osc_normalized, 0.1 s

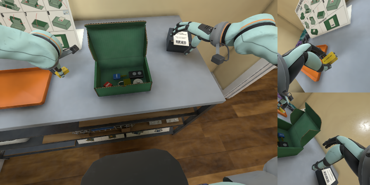R 516 -220 1010, 37 27 -89, 72 52 46, 70, tips 12 -2 105, 18 81 106, 3 80 106. L 517 256 907, 1 0 -100, -67 -74 -1, 21, tips 13 -22 105, 18 -54 106, 4 -56 105. Base. Head -8 50. Camera 160 -12 1303, 49 -9 -86, -14 -99 2

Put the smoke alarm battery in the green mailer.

[0.000, 0.000, 0.000, 0.000, 0.000, 0.000, -0.73, 0.000, 0.000, 0.000, 0.000, 0.000, 0.000, 0.000, 0.000, 0.000, -0.074, -0.152, 0.038, 0.008, -0.011, -0.145, 0.86, 0.000, 0.000, 0.000, 0.000, 0.000, 0.000, 0.000, 0.000, 0.000, 0.000, 0.000, 0.000, 0.000, 0.000]
